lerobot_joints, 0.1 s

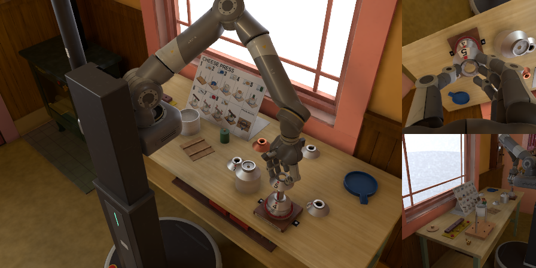R joints 20 54 -57 111 -102 -64 20, 292 -445 216, 3 4 -100, 38 92 5, 36, tips 0 -29 175, 30 22 177, 0 31 178, -30 22 177. Torso joints 887. Base. Camera -569 -915 1219, 54 55 -64, 68 -73 -5
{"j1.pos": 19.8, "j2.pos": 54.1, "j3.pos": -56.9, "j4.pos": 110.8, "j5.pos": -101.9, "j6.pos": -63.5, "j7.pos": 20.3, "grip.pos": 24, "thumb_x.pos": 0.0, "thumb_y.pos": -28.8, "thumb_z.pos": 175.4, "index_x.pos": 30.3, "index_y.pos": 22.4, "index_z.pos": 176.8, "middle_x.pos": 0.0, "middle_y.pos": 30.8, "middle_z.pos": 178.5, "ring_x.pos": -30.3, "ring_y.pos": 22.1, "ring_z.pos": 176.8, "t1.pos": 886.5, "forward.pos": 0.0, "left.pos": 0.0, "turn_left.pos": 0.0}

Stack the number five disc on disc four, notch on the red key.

{"j1.pos": 20.0, "j2.pos": 54.6, "j3.pos": -56.5, "j4.pos": 110.8, "j5.pos": -101.4, "j6.pos": -62.7, "j7.pos": 19.5, "grip.pos": 14, "thumb_x.pos": 0.0, "thumb_y.pos": -22.2, "thumb_z.pos": 173.4, "index_x.pos": 30.3, "index_y.pos": 22.9, "index_z.pos": 176.4, "middle_x.pos": 0.0, "middle_y.pos": 20.5, "middle_z.pos": 176.3, "ring_x.pos": -30.3, "ring_y.pos": 22.3, "ring_z.pos": 176.8, "t1.pos": 886.6, "forward.pos": 0.2, "left.pos": 0.0, "turn_left.pos": 0.0}
